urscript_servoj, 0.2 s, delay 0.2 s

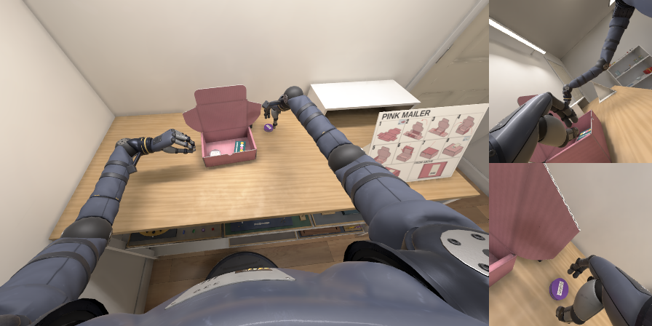R joints 55 22 -37 52 41 -58 2, 740 -258 864, 0 0 -100, 99 17 0, 64, tips 15 7 124, 23 87 125, 6 86 125, -10 40 66, -21 39 59. L joints 38 24 -22 57 120 -85 -91, 570 122 920, 1 -79 -62, -1 62 -79, 5, tips 15 -36 125, 23 -57 125, 6 -57 126, -10 -40 66, -21 -39 60. Torso joints 711. Base. Head -10 55. Camera 121 -13 1413, 57 -10 -81, -18 -98 0
servoj([0.9623, 0.3903, -0.6440, 0.8993, 0.7118, -1.0069, 0.0390]) # right
rq_move(84) # right
set_thumb([0.015, 0.007, 0.124]) # right
set_index([0.023, 0.087, 0.125]) # right
set_middle([0.006, 0.086, 0.125]) # right
set_ring([-0.010, 0.040, 0.066]) # right
set_little([-0.021, 0.039, 0.059]) # right
servoj([0.6592, 0.4134, -0.3850, 0.9926, 2.1027, -1.4848, -1.5888]) # left
rq_move(241) # left
set_thumb([0.015, -0.036, 0.125]) # left
set_index([0.023, -0.057, 0.125]) # left
set_middle([0.006, -0.057, 0.126]) # left
set_ring([-0.010, -0.040, 0.066]) # left
set_little([-0.021, -0.039, 0.060]) # left
set_torso([0.711])
set_base([0.000, 0.000, 0.0000])
set_head([-0.1761, 0.9514])

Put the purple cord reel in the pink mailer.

servoj([0.9866, 0.3293, -0.6432, 0.7254, 0.7249, -0.9048, -0.0407]) # right
rq_move(69) # right
set_thumb([0.015, 0.004, 0.124]) # right
set_index([0.023, 0.090, 0.125]) # right
set_middle([0.006, 0.089, 0.125]) # right
servoj([0.6599, 0.4129, -0.3851, 0.9912, 2.1027, -1.4852, -1.5891]) # left
set_thumb([0.015, -0.037, 0.124]) # left
set_index([0.024, -0.057, 0.126]) # left
set_middle([0.006, -0.057, 0.125]) # left
set_base([0.000, 0.000, 0.0004])
